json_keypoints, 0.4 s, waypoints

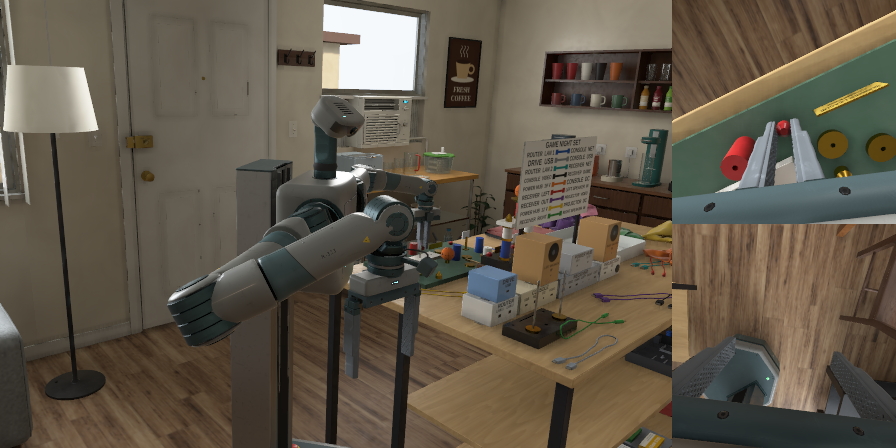R 283 -542 235, 0 -1 -100, -63 -78 0, 128. L 293 898 42, 0 0 -100, 82 57 0, 18. Base. Camera 376 -1464 712, -19 95 -24, 98 20 3
{"right": {"points": [283.4, -541.5, 354.5, 330.1, -484.7, 234.2, 236.9, -599.7, 234.8]}, "left": {"points": [293.0, 897.9, 161.6, 308.6, 908.6, 41.6, 277.2, 886.8, 41.7]}, "base": [0.0, 0.0, 0.000]}

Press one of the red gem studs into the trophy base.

{"right": {"points": [283.1, -543.2, 354.2, 329.3, -485.3, 234.3, 236.8, -600.8, 234.2]}, "left": {"points": [321.9, 825.3, 211.9, 334.8, 834.0, 91.9, 309.2, 816.3, 91.9]}, "base": [0.1, -0.1, 0.000]}
